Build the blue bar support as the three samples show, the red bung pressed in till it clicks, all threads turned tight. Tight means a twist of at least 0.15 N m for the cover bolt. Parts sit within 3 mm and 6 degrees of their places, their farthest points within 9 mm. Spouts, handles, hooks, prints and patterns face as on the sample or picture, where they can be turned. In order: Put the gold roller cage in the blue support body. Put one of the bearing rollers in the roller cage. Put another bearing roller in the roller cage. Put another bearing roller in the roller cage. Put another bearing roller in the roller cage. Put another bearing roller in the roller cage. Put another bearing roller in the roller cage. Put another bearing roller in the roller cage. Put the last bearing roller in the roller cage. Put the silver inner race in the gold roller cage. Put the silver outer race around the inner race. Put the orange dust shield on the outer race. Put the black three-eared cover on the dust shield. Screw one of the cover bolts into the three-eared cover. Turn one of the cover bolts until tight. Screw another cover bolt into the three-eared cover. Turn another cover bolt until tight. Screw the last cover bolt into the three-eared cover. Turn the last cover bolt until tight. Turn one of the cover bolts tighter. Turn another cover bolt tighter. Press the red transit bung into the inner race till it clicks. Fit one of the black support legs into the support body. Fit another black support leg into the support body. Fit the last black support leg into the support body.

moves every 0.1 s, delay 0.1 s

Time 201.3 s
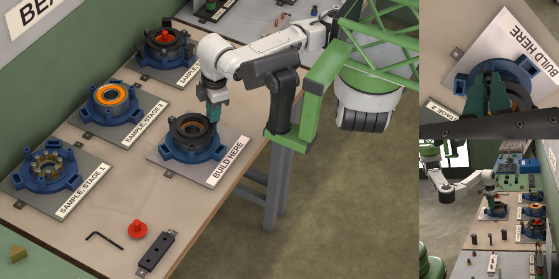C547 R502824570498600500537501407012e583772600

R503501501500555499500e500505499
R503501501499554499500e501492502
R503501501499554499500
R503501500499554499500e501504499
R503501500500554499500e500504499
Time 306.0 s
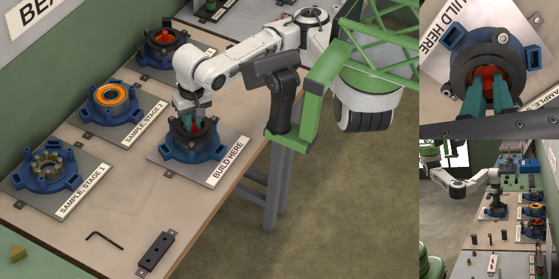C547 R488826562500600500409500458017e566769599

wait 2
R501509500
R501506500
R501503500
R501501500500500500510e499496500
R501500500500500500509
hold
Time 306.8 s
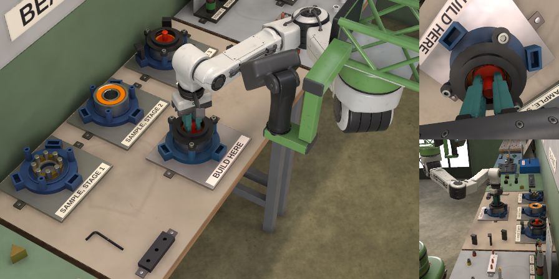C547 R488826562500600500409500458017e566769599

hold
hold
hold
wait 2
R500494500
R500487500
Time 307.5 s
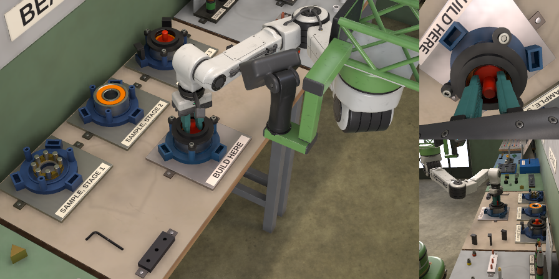C547 R488825562500600500409500458026e566769599

R500476500
R502469504
R511470519500497500500
R521478535500493499516
R527486545500490499500e541488506
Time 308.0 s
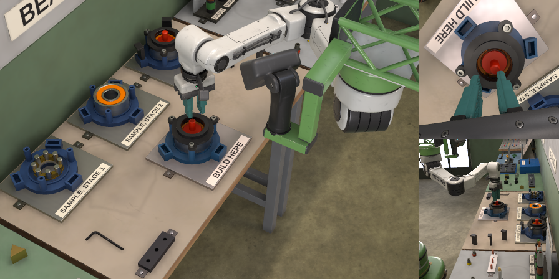C547 R491813568500600500411500455026e568762601

R528492547500490500500e541493503
R528496548500490500500e541497501
R528498548500490500500e537498499
R528500548500490500500e535498498
R528501548501490500500
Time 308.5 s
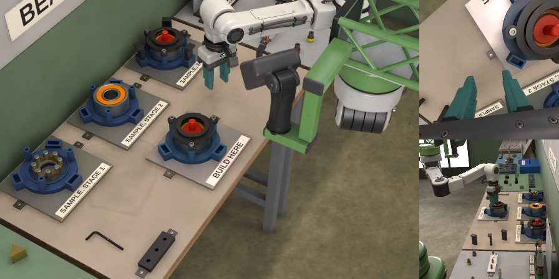C547 R506809593500600499421500439042e589759602

R528502548501490500500
R528503548500490500500
R528504548500490499500e520498496
R528505547501490499500e517499496
R528506547501490500500e516499496
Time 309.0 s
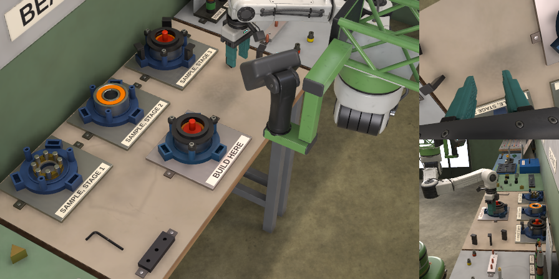C547 R520811616500600499432500427042e604759600

R528509547500490500500
R527510547500490500500
R526512545501490500500
R523515539501490500500e502504499
R518516531501490500500e499504500
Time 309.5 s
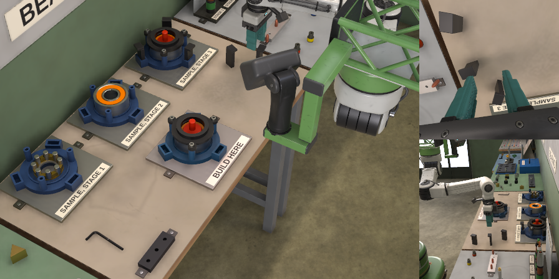C547 R536817643500600500448500415042e609761598

R511514520501491500500e497504501
R505511509500493500500
R502506503500496500500
hold
hold
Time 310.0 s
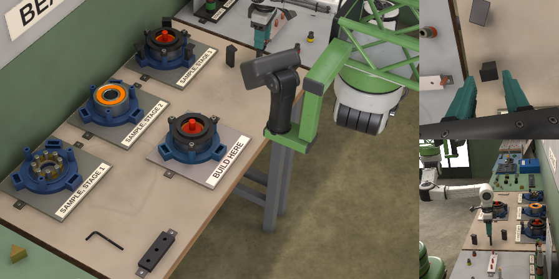C547 R540822650500600500458499409042e609763598

hold
hold
hold
R499499499
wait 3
R499503500
R498508500
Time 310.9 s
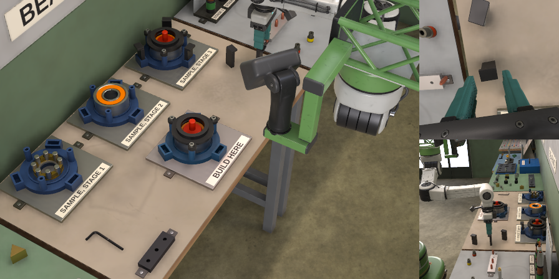C547 R540822650500600500458500409042e609763598

R499514500
R500518500500500500483
R500516500
R500511500
hold
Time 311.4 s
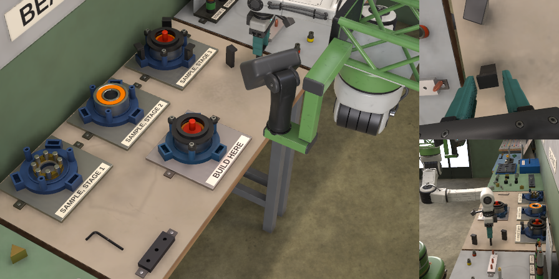C547 R539829650500600500458500409039e608767598

hold
hold
R500501500500500500494
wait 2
R500496500
R500489499
R499477496e504486501
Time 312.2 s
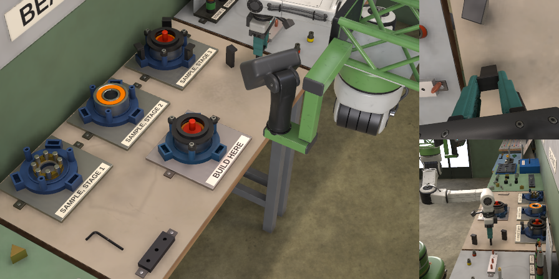C547 R539830650500600500458500409030e608768598

R497469489e507482500
R492468475500501500500e507485500
R487472461e508488499
R485477454500501499500e509490498
R485480451500502500500e505493499
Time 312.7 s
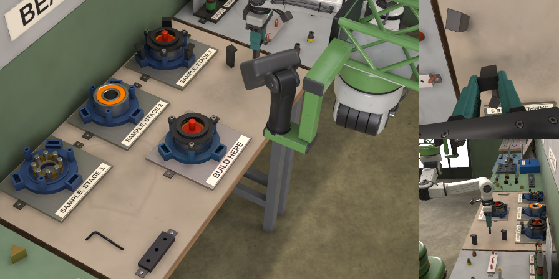C547 R535815638500600500458500409030e611761598

R484483450e501494500
R484484449499501500500e498494501
R484486448499502500500e495493502
R483487448e492494503
R482489448500501500500e488495504
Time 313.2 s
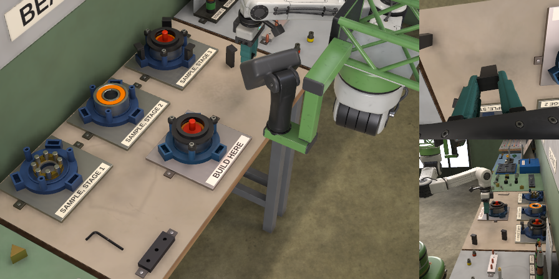C547 R527807611500600500455500411030e612757598

R483491448500501500500e484495505
R483492448499502500500e480493505
R483493448499502500500e477493506
R482494447
R483499447500501500500
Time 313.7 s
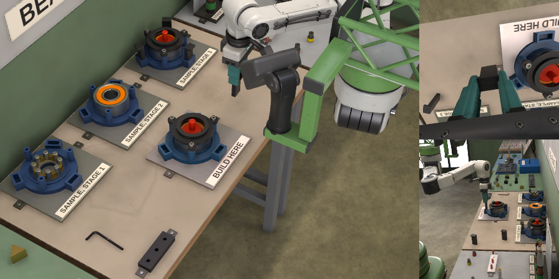C547 R517803584500600500452500412030e603753600

R483499448500502500500
R483504448
R484512451499501500500
R486520456499501500500
R490528471499502500500
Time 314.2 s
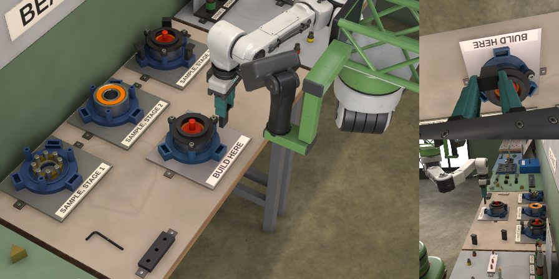C547 R508806557500600500450501413030e583754602

R495531486e489520498
R499525496500501501500e500514499
R500515499
R501507500500501500500
hold
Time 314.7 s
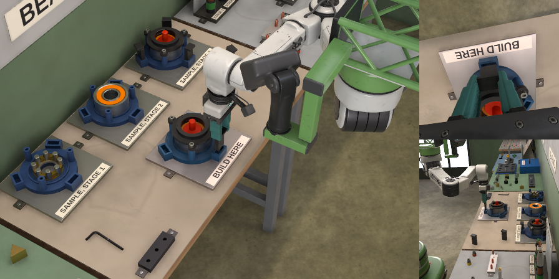C547 R506819551500600500448500414030e576762602

hold
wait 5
R500500500
R500503500
R500505500
R500505500
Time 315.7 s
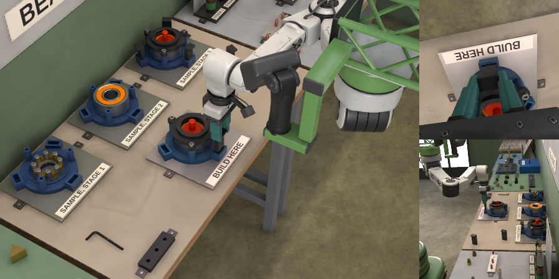C547 R506820551500600500448500415030e576763602

R500504500
R500505500
R501505500
R501505500
R500505500
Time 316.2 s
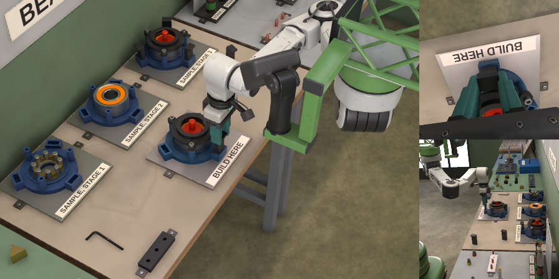C547 R507823551500600500448500415030e577765601

R500505500
R500505500
R500504500
R500504500
hold
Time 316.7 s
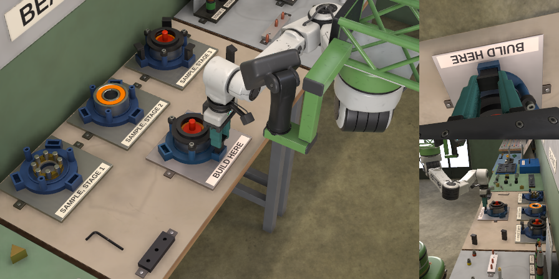C547 R506826551500600500448500415030e577767601

hold
R500501500500500500510
R500501500500499500507
hold
R500501499500500500500
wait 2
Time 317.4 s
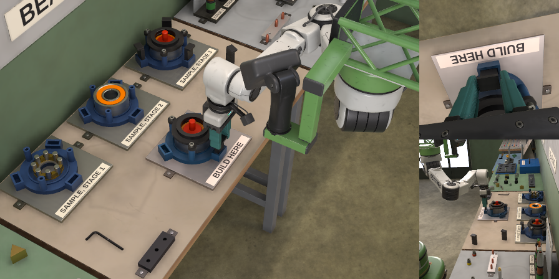C547 R506827551500600500448500414040e577768601

hold
hold
R501494500
R501488501
R503479505500503500500
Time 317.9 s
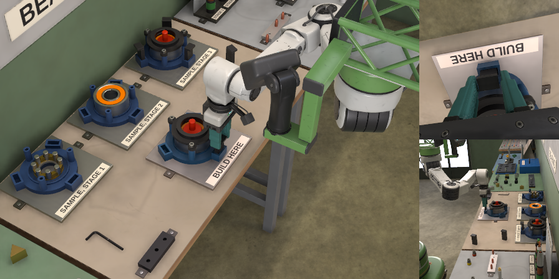C547 R507825551500600500448500414037e577768601

R507474512500508500500
R515476526500516500500
R522482538500522500505e545487501
R527488545500526500500e549489497
R528492546500527500500e549493494
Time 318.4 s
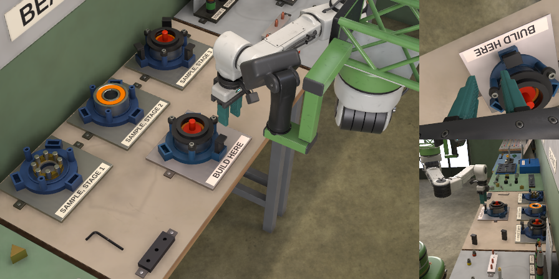C547 R514814564500600500428500431037e589761602

R528495546500526500500
R528496546500526500500
R528498546500526499500
R528499546500526499500
R528500546501526500500e532498488
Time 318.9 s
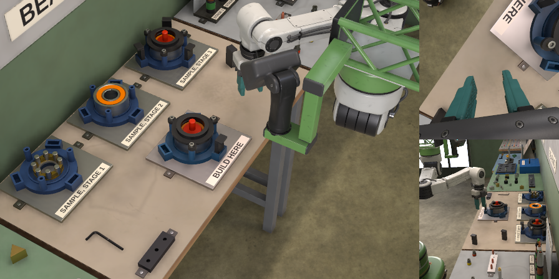C547 R529812588500600499404500473042e613759597

R529501546501526500500e529497488
R529502546500526500500e523500489
R528503546500526500500e520502490
R528503546501526500500e515501492
R528505546501526500500e512503493
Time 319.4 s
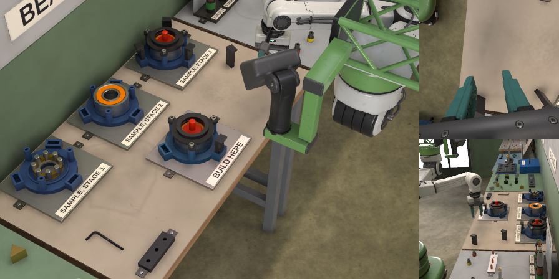C547 R543813610500600499401500516042e627759591

R528507545501526500500e508503495
R528510543500526500500
R524512538500526500500
R519514530501526500500
R512513518501522500500
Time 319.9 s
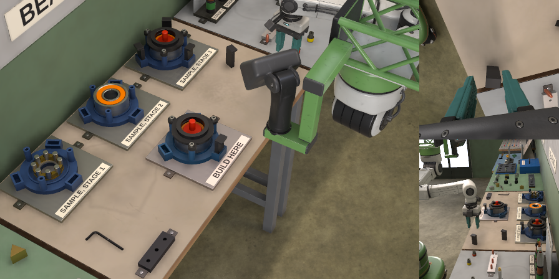C547 R558818633500600499420500560042e631762588

R506510509500518500500e499504500
R502506503500510500500
hold
hold
hold
hold
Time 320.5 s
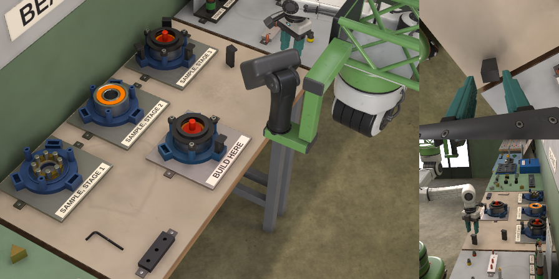C547 R561823639500600500439500579042e631764588

R499503500
R498507501500501500500
R498513500
R499517500500500500483
R500516500
R500511500
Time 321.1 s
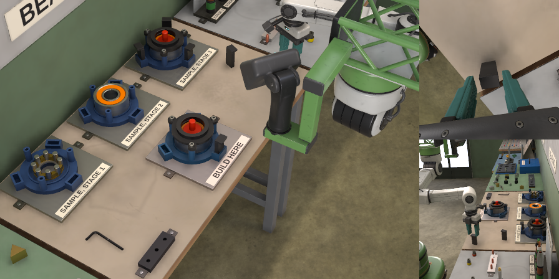C547 R560828639500600500439500579042e630767588

hold
R500501500
hold
hold
R500501500500500500494
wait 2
R500495500
R500489499500499500500
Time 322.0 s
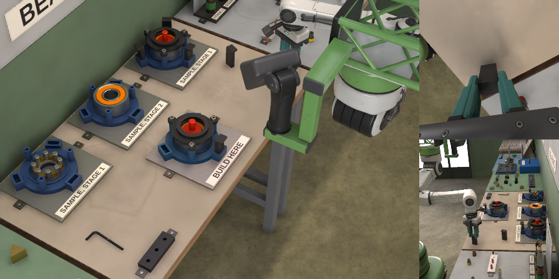C547 R560830639500600500439500579030e630769588

R496477496501493500500
R490469491501486500500e498479505
R479468480500478499500e494478507
R470472470500472499500e490482508
R464478465500470500500e486486509
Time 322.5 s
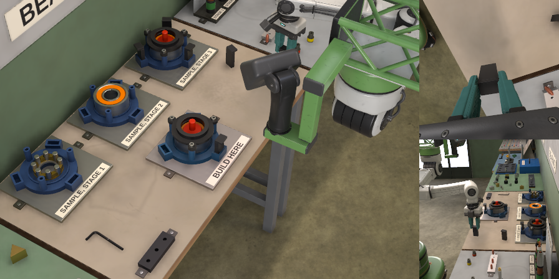C547 R554818633500600500422500562030e629762589

R463481464499470500500
R462482463499470500500
R461484462500469500500
R461485462500469500500e471492512
R461486463499470500500e468489512
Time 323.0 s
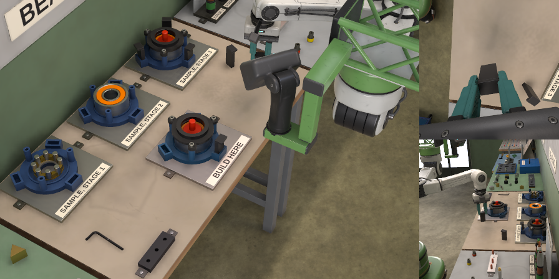C547 R534808613500600501400500510030e619757595

R461487463499470500500e466489512
R461488462500469500500
R461489462500469500500
R460489462500470501500
R460491462500470500500e454494506
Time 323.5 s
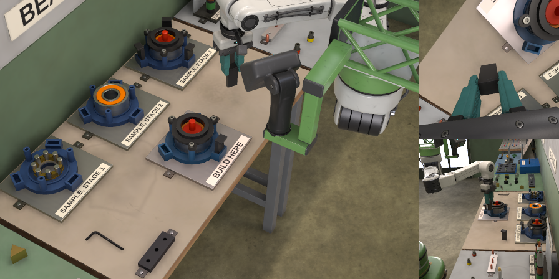C547 R513802593500600500411500455030e600752601

R460492462500470500500
R460494462500470500500
R461496461499470500500e450496497
R461495461500469500500
R460497461500469501500
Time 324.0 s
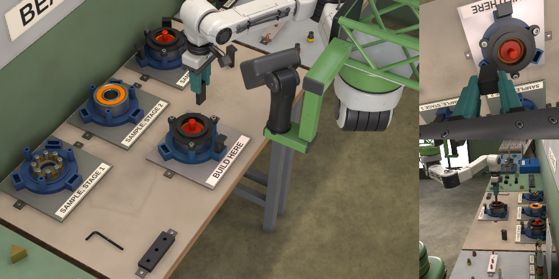C547 R491799573501600500449500414030e574750602

R460501462500470501500
R462508463500470500500e451505486
R466519467500470500500e458508486
R472529473500470500500
R484537485500470500500
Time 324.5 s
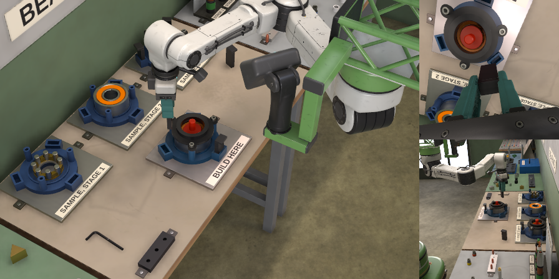C547 R471805554500600500503500400030e548751596

R495535495500470501500
R501527500499474501500
R501517501500479500500
R500507501500488500500
hold
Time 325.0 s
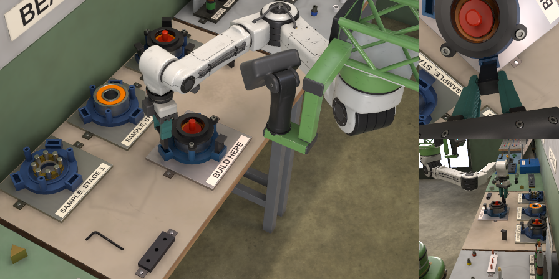C547 R469819552500600500547500412030e544761594

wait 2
R501499500
R501501500e500498500
R501504499e500499500
R501505500
R501505500
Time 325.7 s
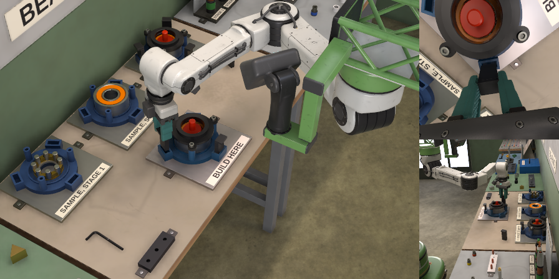C547 R469820552500600500548500412030e544761594

R500505500
R500505500
R500505500
R500504500
R500505500
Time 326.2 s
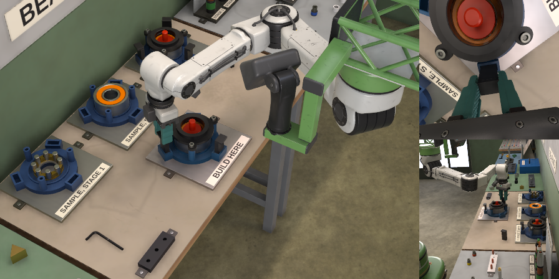C547 R469823552500600500548500412030e545763594

R500505499
R500505500
R500504500
R501503500
hold
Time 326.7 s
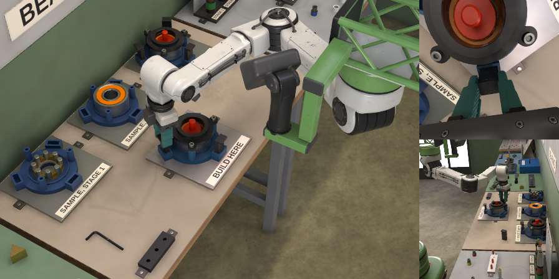C547 R469827552500600500548500412030e545765593

hold
hold
R500500500501500500510
R500500500501500500507
hold
hold
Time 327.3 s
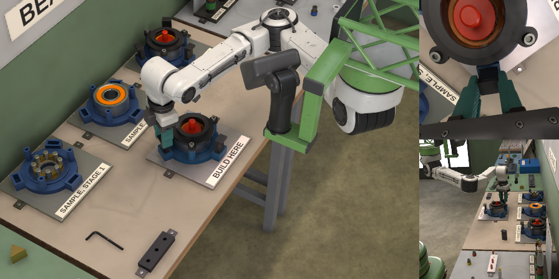C547 R469827552500600500548500412030e545765593

hold
hold
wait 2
R500494500
R501487500
R503476505
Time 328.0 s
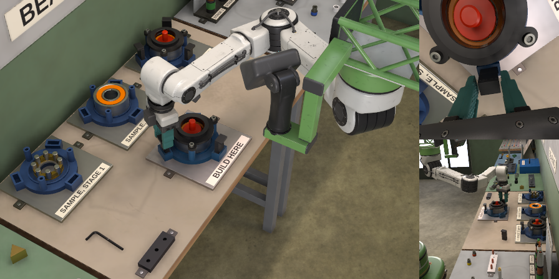C547 R469827552500600500548500412037e545765593

R506470512499499500500e508479506
R513470527
R520476540500499499505
R524482548500499499500
R524487550500499500500
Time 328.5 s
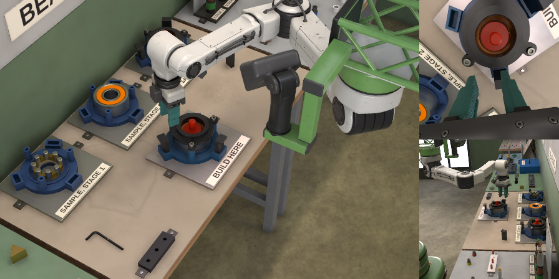C547 R474813562500600500549500413037e553757598

R525491551500499500500e537494509
R524493551500498500500e535492507
R525494551
R525496551
R525497551501499500500
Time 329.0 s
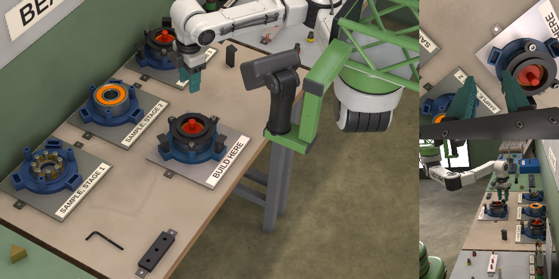C547 R486808587500600500551500414042e573754602

R525499551e525496502
R525500551500499500500
R525500551500498500500
R525502551
R524504551501499500500e513501499
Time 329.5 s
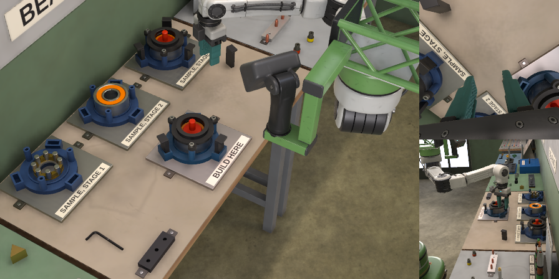C547 R501807617500600499553500416042e586754602

R524506551e507500500
R524508550501499499500e503500500
R522512543500498499500e500506500
R517512535e498506500
R511513523e498506500
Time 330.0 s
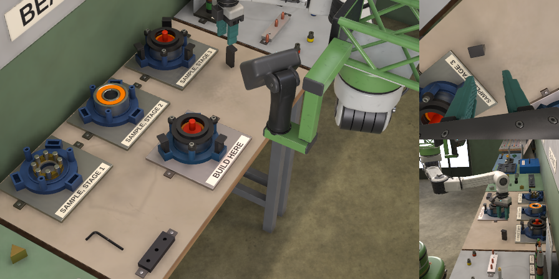C547 R513811641500600500555500416042e590755602

R505511512501499500500e499504500
R501506504
hold
R500500499
hold
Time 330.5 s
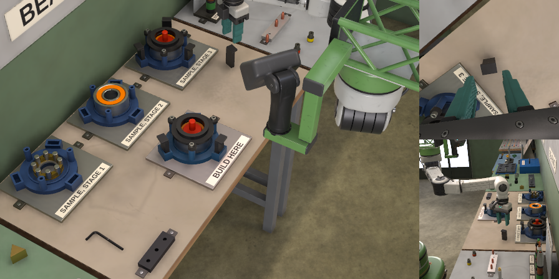C547 R517816649500600500557500418042e589757602

hold
R500503500
R499507500500501500500
R499515500500502500500
R499522500500502500500
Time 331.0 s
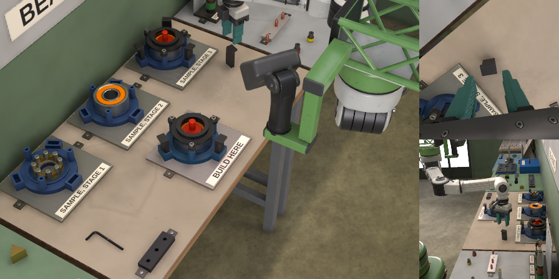C547 R517818649500600500556500417042e589758602

R500525500
R500524499500501500483
R500518500
R500512500
hold
